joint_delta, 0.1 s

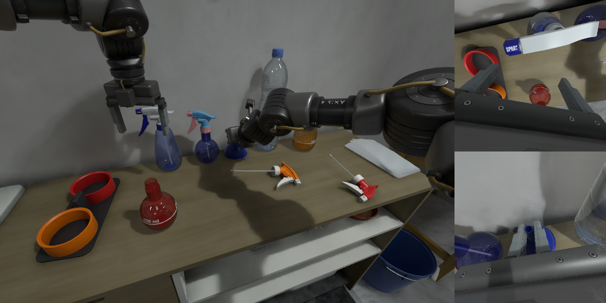R joints 109 4 -115 77 -36 -19 -39, 741 37 69, 75 33 -58, 40 -91 -1, 15. L joints 138 18 -135 77 -77 50 136, 568 272 179, 0 0 -100, 0 -100 0, 110. Torso joints 460. Camera 131 9 416, 83 8 -56, 10 -100 0

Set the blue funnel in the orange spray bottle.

R516505509511484506508498 L521553575605537438550500
